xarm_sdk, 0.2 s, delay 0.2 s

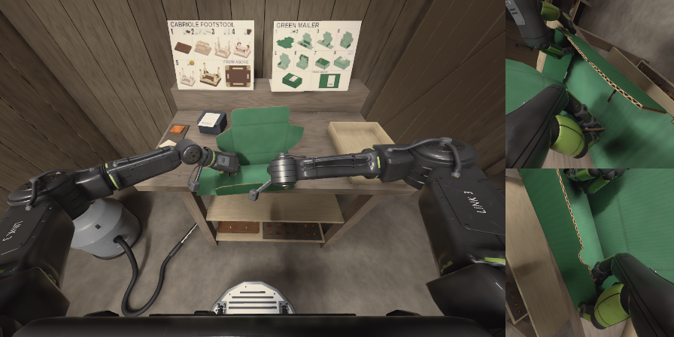R 471 -115 901, 8 -47 -88, 91 40 -13, 21, tips 15 29 124, 23 66 124, 7 65 124, -9 40 61, -21 40 55. L 541 84 878, 44 -2 -90, 4 100 0, 0, tips 13 -33 124, 22 -43 123, 6 -47 122, -10 -44 55, -22 -42 51. Base. Head 0 49. Camera 98 -1 1409, 66 0 -75, 0 -100 0
right.set_servo_cartesian([470.6, -115.3, 901.4, -171.4, 27.5, 118.0])
right.set_gripper_position(187)
right.move_thumb(15.3, 29.3, 123.6)
right.move_index(22.9, 65.7, 124.3)
right.move_middle(6.5, 65.3, 123.5)
right.move_ring(-9.4, 39.9, 61.5)
right.move_little(-20.8, 39.9, 55.3)
left.set_servo_cartesian([541.0, 84.0, 878.4, -179.8, 26.0, 178.0])
left.set_gripper_position(0)
left.move_thumb(13.1, -33.3, 123.6)
left.move_index(21.8, -43.1, 122.9)
left.move_middle(5.6, -47.1, 122.2)
left.move_ring(-9.9, -44.0, 55.2)
left.move_little(-21.9, -42.1, 50.8)
base.move(0.0, 0.0, 0.0)
head.move(-0.1, 48.7)

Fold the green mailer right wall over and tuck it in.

right.set_servo_cartesian([473.7, -114.5, 900.5, -171.4, 27.5, 118.1])
right.set_gripper_position(0)
right.move_thumb(16.4, 40.0, 121.6)
right.move_index(22.9, 61.7, 124.2)
right.move_middle(5.6, 60.5, 123.6)
right.move_ring(-9.5, 40.8, 57.1)
right.move_little(-21.1, 40.7, 52.1)
left.set_servo_cartesian([538.5, 86.6, 865.5, -180.2, 24.7, 177.8])
left.move_thumb(20.7, -73.7, 101.8)
left.move_index(17.0, -28.4, 114.2)
left.move_middle(4.6, -33.8, 113.5)
left.move_ring(-10.1, -43.6, 56.5)
left.move_little(-21.2, -41.4, 50.9)
head.move(0.0, 48.6)
